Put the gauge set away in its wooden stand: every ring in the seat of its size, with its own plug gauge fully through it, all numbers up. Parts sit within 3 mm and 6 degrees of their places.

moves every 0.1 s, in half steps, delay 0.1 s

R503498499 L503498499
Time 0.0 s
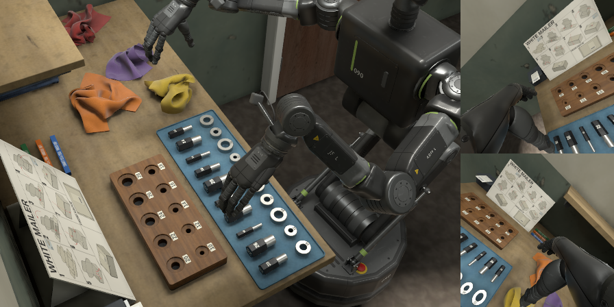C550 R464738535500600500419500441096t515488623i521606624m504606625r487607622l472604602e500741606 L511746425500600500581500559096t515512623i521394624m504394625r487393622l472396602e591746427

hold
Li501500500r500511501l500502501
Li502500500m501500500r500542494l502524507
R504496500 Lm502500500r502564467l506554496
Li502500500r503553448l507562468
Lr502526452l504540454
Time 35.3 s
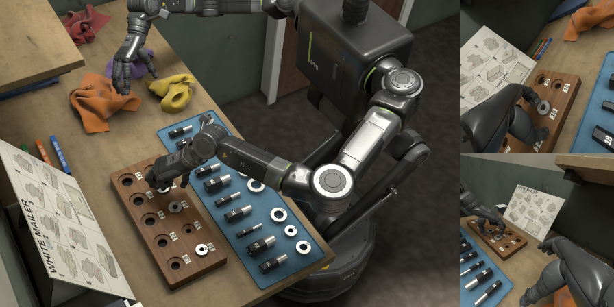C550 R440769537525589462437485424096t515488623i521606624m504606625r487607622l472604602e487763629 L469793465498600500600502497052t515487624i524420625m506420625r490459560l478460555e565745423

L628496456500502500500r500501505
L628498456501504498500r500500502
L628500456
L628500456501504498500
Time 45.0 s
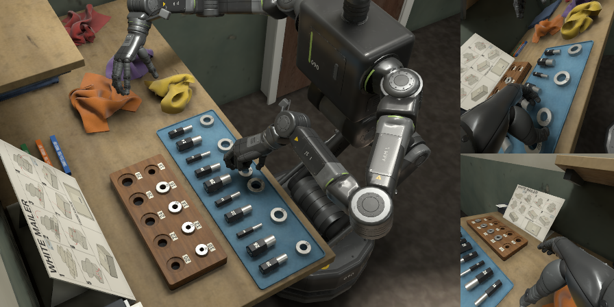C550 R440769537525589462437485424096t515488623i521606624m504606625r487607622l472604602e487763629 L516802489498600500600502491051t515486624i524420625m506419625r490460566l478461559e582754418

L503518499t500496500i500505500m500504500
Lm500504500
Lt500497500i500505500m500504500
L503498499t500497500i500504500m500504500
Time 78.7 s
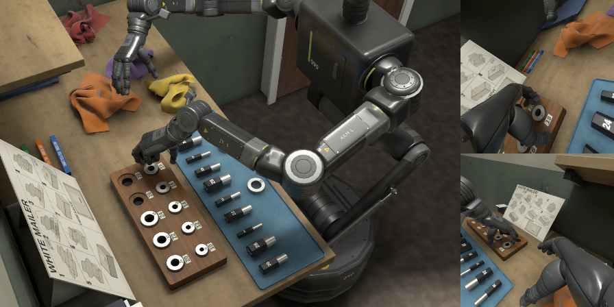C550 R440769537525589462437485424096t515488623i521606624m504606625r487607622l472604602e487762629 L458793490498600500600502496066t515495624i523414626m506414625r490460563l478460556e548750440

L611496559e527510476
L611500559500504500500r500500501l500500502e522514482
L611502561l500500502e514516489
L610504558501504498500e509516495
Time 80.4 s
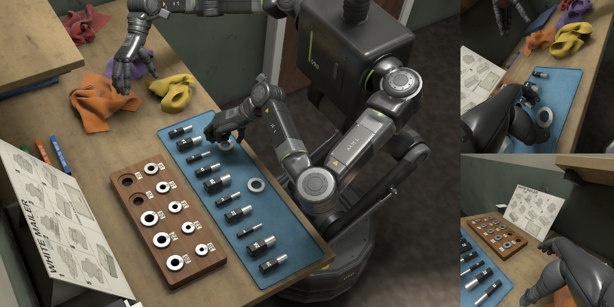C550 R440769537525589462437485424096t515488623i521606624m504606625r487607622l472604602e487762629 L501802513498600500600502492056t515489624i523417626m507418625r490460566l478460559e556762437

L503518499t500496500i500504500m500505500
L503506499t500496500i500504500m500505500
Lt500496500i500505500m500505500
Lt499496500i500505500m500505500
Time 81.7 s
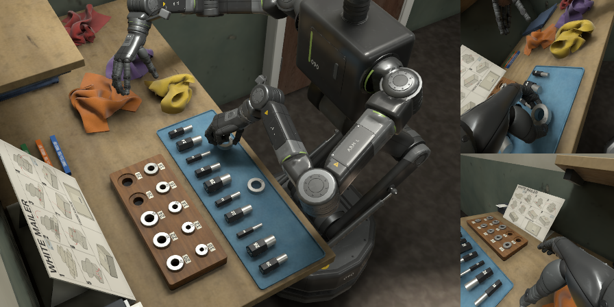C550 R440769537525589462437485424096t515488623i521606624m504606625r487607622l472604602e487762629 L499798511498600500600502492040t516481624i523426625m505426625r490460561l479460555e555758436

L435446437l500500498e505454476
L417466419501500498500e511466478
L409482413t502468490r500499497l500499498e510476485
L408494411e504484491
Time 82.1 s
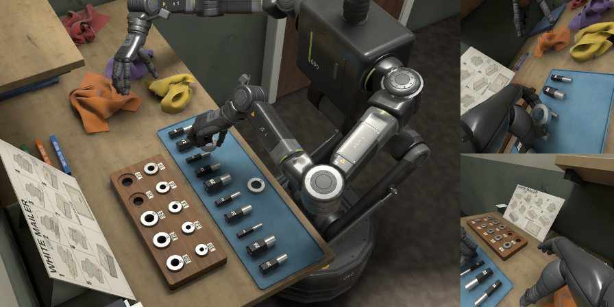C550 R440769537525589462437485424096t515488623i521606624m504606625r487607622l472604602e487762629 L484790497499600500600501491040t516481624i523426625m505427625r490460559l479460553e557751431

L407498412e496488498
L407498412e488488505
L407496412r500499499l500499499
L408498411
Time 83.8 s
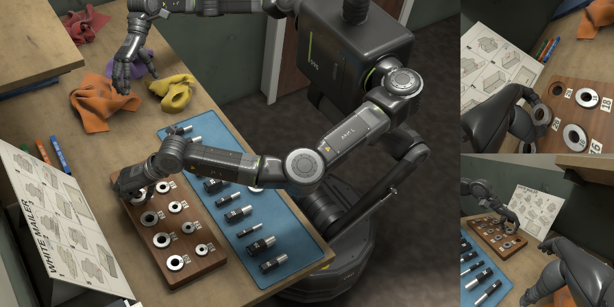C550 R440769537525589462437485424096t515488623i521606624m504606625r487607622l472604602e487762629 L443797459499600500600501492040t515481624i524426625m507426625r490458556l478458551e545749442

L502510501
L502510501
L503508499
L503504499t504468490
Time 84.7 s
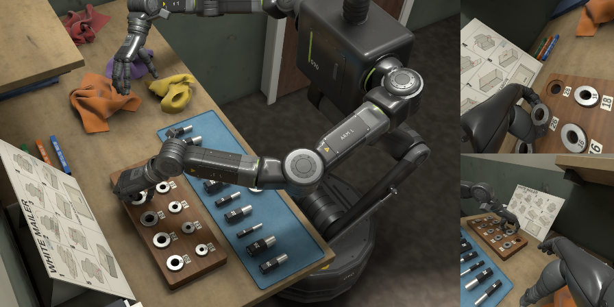C550 R440769537525589462437485424096t515488623i521606624m504606625r487607622l472604602e487762629 L443799459499600500600501492040t515481624i524426625m507426625r490457556l478458551e545751443

L503502499500494500500t500501500i500499500m500499500
L503502499500494500500t500501500i500499500m500499500
L503502499500494500500t500502500i500498500m500499500e500494500
L504498500t500502500i500498500m500498500
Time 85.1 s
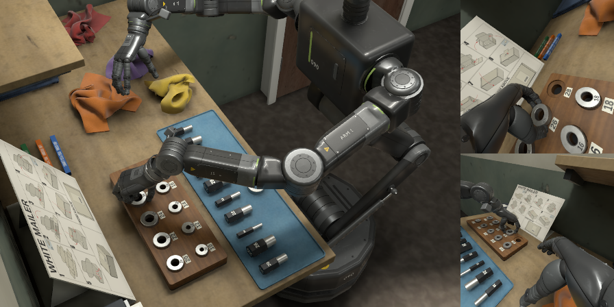C550 R440769537525589462437485424096t515488623i521606624m504606625r487607622l472604602e487762629 L443799459499600500600501496044t514483624i524424625m507424625r490457556l478458551e545750443

L508486502501496503500t501507500i500494500m500494500r500501502l500501501
L514472503t501513500i500489500m500489500r500503503l501502503
L539460506t501511500i500491500m500490500r500502506l501502505
L566460510500502500500t500505500r500501505l500501503
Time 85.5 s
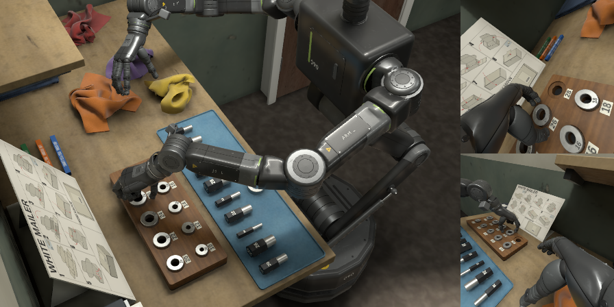C550 R440769537525589462437485424096t515488623i521606624m504606625r487607622l472604602e487762629 L446795460498600500600502497064t515494624i524414625m507414626r490460559l479460554e548748439

L596472518
L611486523r500500502l500500502e571500437
L621496526501502498500r500500502
L624498525501504498500r500500502
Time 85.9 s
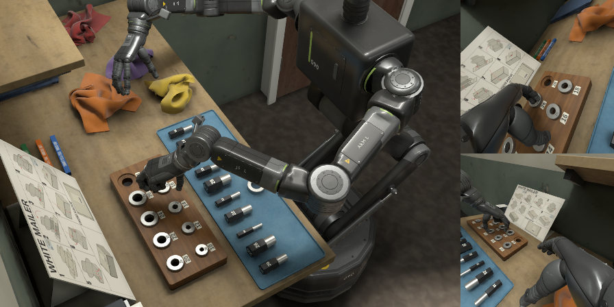C550 R440769537525589462437485424096t515488623i521606624m504606625r487607622l472604602e487762629 L466792464497600500600503496067t515494624i524413625m507412625r490460563l478461557e562748427

L624500525r500500502l501500502
L624500525r500500502
L623500527501502498500l500500502e575502465
L621500526501504498500e575498470
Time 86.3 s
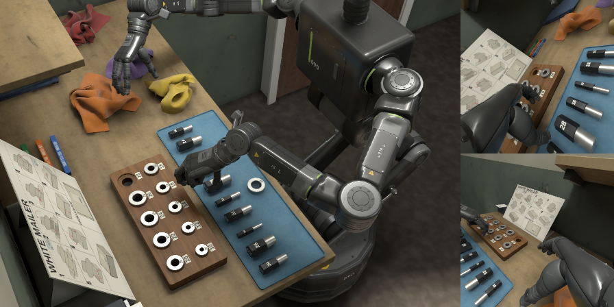C550 R440769537525589462437485424096t515488623i521606624m504606625r487607622l472604602e487762629 L490792469497600500600503495066t515494624i524413625m507412625r490460566l479461559e577750418

L623502527501504498500l500500501e578498473
L621504526e575500479
L609514522501502498500
L595524520
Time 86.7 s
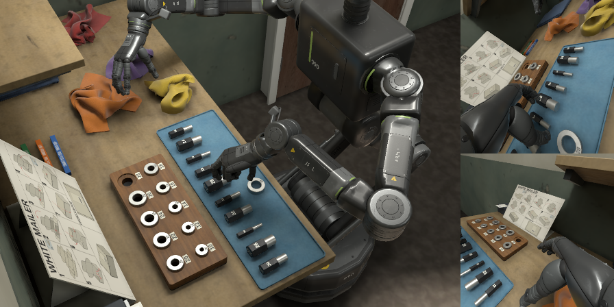C550 R440769537525589462437485424096t515488623i521606624m504606625r487607622l472604602e487762629 L513793474497600500600503493066t515494624i524413625m507412625r490459566l478461560e592750414

L569526514501502498500
L547522509
L522514504
hold
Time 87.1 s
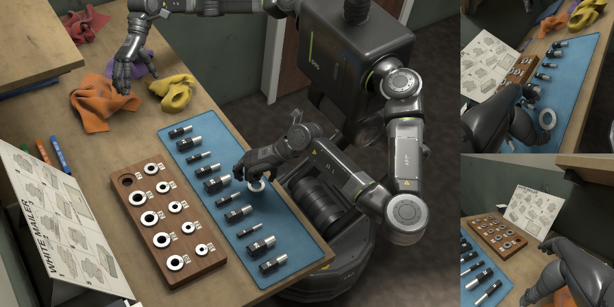C550 R440769537525589462437485424096t515488623i521606624m504606625r487607622l472604602e487762629 L523798476498600500600502492066t515494624i524413625m507412625r490459566l478461560e600752413

L502500501
hold
hold
L503516499t500494500i500505500m499505500
L503532499
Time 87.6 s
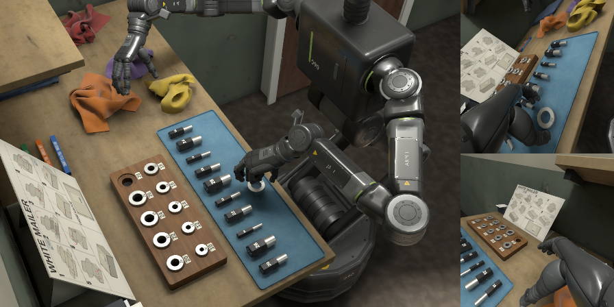C550 R440769537525589462437485424096t515488623i521606624m504606625r487607622l472604602e487762629 L523798476498600500600502492066t515494624i524413625m507412625r490459566l478461560e600753413

L503538499i500505500m500505500
L501532498t500495500i500505500m500505500
L500518500499502502500t500496500i500505500m500505500
Lt500496500i500505500m500505500
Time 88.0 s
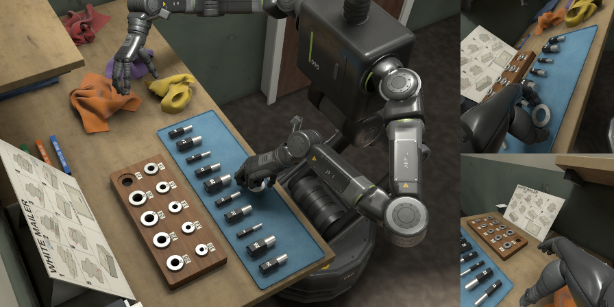C550 R440769537525589462437485424096t515488623i521606624m504606625r487607622l472604602e487762629 L523805476498600500600502492053t515487624i524420625m506419626r490459566l478461560e601756414

Lt500496500i500505500m500505500
Lt500496500i500505500m500505500
L503498499t500501500i500505500m500505500
Lt500495500i499503500m500503499
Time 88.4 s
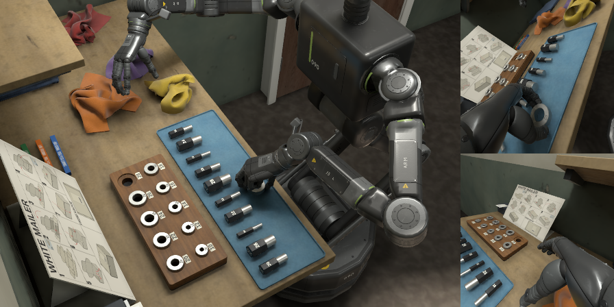C550 R440769537525589462437485424096t515488623i521606624m504606625r487607622l472604602e487762629 L523805476498600500600502491046t515486624i524425626m506425626r490459566l478461560e601756414

Lt501482497i499508498m500508497r500500497l501500498
L503496499t502469493i498513497m500512496
L500486500t503467491i498514496m500514495r500500497l501500497
L497472501t503467491i498516496m499516495r500500497l501500497
L487452500
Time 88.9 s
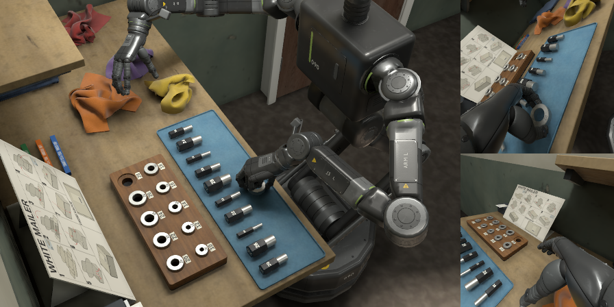C550 R440769537525589462437485424096t515488623i521606624m504606625r487607622l472604602e487762629 L523804476498600500600502491042t515483624i524426625m506425625r490460563l479461557e601755414

L473438500r500500497l500500498e464468496
L443436499r500500497l500500498e439468501
L414446498e420476510
L389466499t502468491r500499497l500499498e408488520
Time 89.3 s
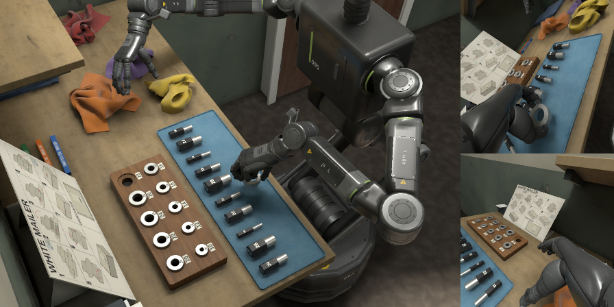C550 R440769537525589462437485424096t515488623i521606624m504606625r487607622l472604602e487763629 L515793476498600500600502491042t515483624i524426625m505425625r490460560l479461554e590750414

L380482499
L376492499
L377496498r500499498l500499498
L377498498
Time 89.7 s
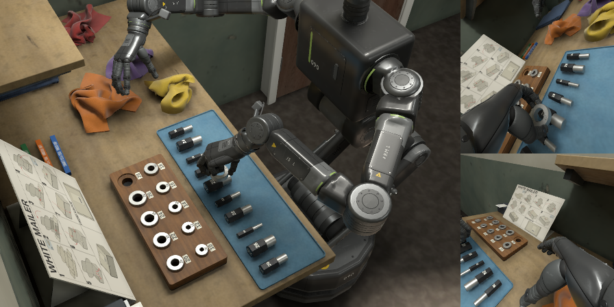C550 R440769537525589462437485424096t515488623i521606624m504606625r487607622l472604602e487763629 L491790476499600500600501491042t515483624i524426625m505425625r490459558l479460552e572750421

L377498498
L377498498r499498499l500499500e416490557
L377496498e416486563
L377496496e418486571
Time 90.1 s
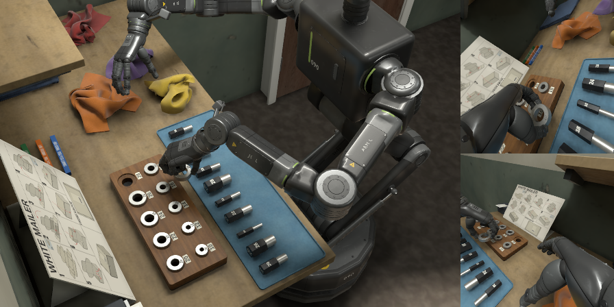C550 R440769537525589462437485424096t515488623i521606624m504606625r487607622l472604602e487762629 L466791476499600500600501491042t515483624i524426625m505425625r490457556l478458551e555748432

L379502497
L388510497
L405522498
L433526496
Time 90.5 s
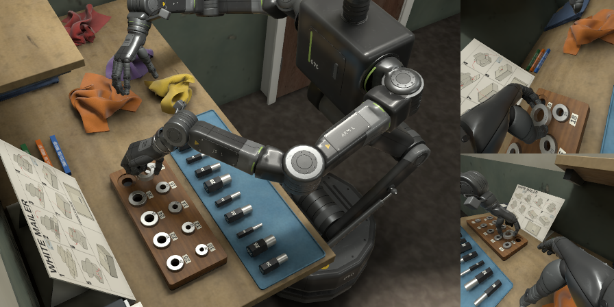C550 R440769537525589462437485424096t515488623i521606624m504606625r487607622l472604602e487762629 L442792476499600500600501491042t515483624i524426625m505425625r490457556l478458551e540747449

L457524497
L482514496
hold
L502498496
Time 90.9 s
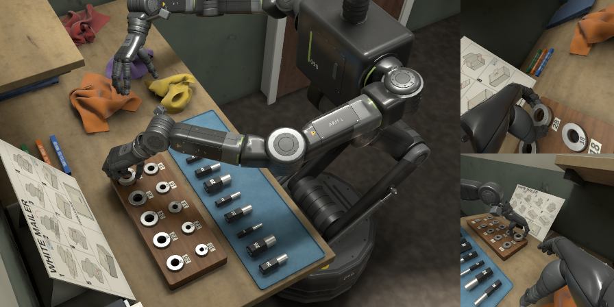C550 R440769537525589462437485424096t515488623i521606624m504606625r487607622l472604602e487762629 L434796476498600500600502491042t515483624i524426625m505425625r490457556l478458551e536747456

hold
hold
hold
L504500502
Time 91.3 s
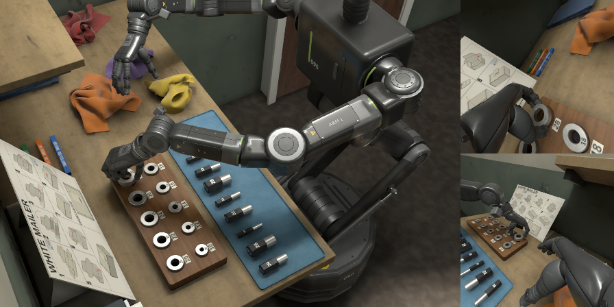C550 R440769537525589462437485424096t515488623i521606624m504606625r487607622l472604602e487762629 L434796475498600500600502491042t515483624i523426625m505425625r490457556l478458551e536747456

L504504502
L503508504
L502508501
L502508501
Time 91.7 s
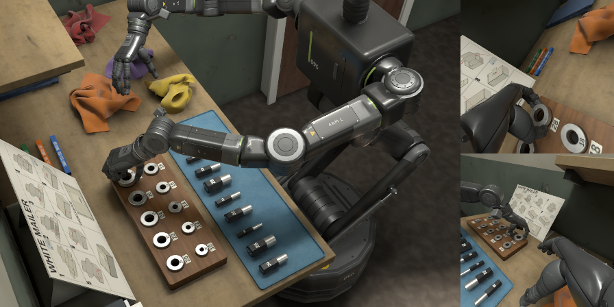C550 R440769537525589462437485424096t515488623i521606624m504606625r487607622l472604602e487762629 L434798476498600500600502491042t515483624i523426625m505425625r490457556l478458551e536748457

L503508499
hold
hold
hold
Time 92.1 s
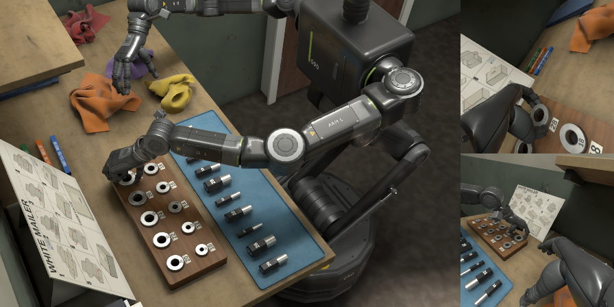C550 R440769537525589462437485424096t515488623i521606624m504606625r487607622l472604602e487762629 L434799476498600500600502491042t515483624i523426625m505425625r490457556l478458551e536749458

L503496499
hold
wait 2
L503498499500498500500t501472493i499513498m501513497
L503502499500496500500t500488498i500506499m500506499
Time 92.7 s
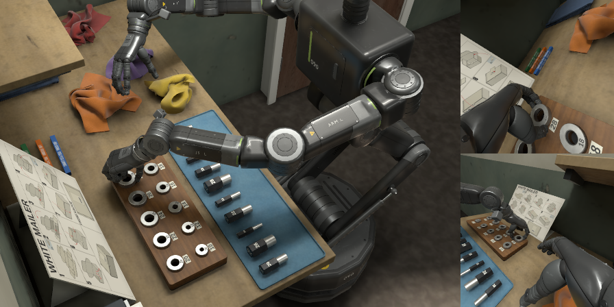C550 R440769537525589462437485424096t515488623i521606624m504606625r487607622l472604602e487762629 L434799476498600500600502491042t515483624i523426625m505425625r490457556l478458551e536749458

L503502499500494500500t500501500i500499500m499500500
L504502502500494500500m499499500
L504502500500494500500t501502500i499498500m500499500
L504500500t501502500i500498500m500498499
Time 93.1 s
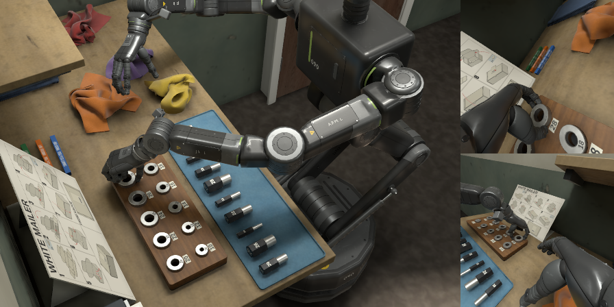C550 R440769537525589462437485424096t515488623i521606624m504606625r487607622l472604602e487762629 L433799476498600500600502495046t513484624i524424625m505423626r490457556l478458551e536749458

L504494500t501505500i500496500m500496499r500500501
L505484503499498502500t502509500i500492500m500492499r500501502l500500503
L509470504i500494500m501494500r500502506l501502505
L514460507t501503500r500501504l501503506
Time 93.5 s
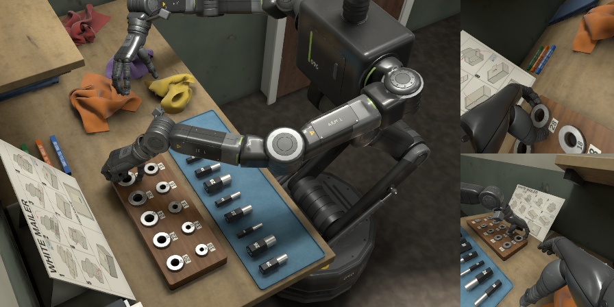C550 R440769537525589462437485424096t515488623i521606624m504606625r487607622l472604602e487762629 L434798476498600500600502497057t515490624i524418625m505417625r490457557l478458552e536748456

L518462509t500499500r500502506l500502503
L518472509r500501505l500500502
L512486503r500502503l500500502
L506494501r500500502
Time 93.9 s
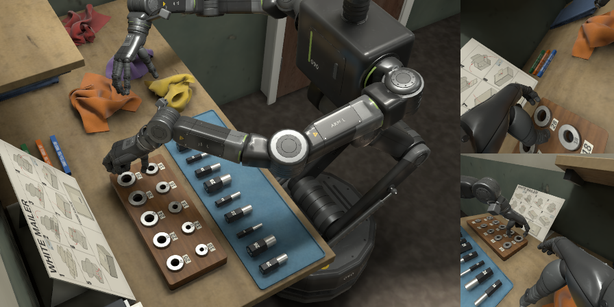C550 R440769537525589462437485424096t515488623i521606624m504606625r487607622l472604602e487762629 L437792478498600499600502497060t515491624i524416625m506416625r490460564l478460557e537746453

Lr500500501l501501502
hold
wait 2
B501501499
B505508491
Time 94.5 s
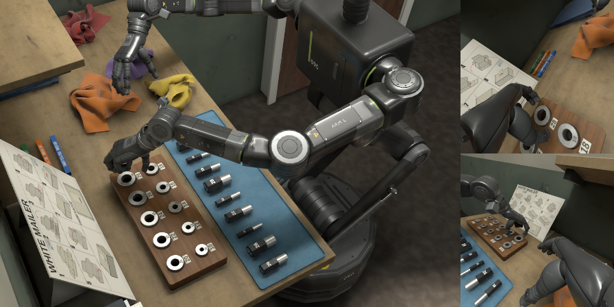C550 R440769537525589462437485424096t515488623i521606624m504606625r487607622l472604602e487762629 L437792478498600499600502497060t515491624i524416625m506416625r490460566l479461559e537746453

B513521478
B521534465
B525540459
B523538461
